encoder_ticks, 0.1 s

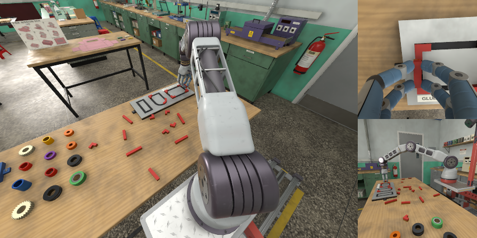R joints 31 63 54 0 64 -120, 917 -380 54, -2 0 -100, 0 100 0, 8, tips 18 -11 146, 18 13 146, -18 12 146, -18 -12 146. Torso joints 423. Base. Head -36 47. Camera 270 143 574, 55 -40 -74, -59 -81 0
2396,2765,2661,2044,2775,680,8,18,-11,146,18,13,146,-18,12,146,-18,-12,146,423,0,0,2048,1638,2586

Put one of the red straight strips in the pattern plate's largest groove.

2391,2772,2652,2047,2776,663,0,18,0,141,18,-3,139,-18,-3,139,-18,3,139,424,0,0,2048,1639,2587
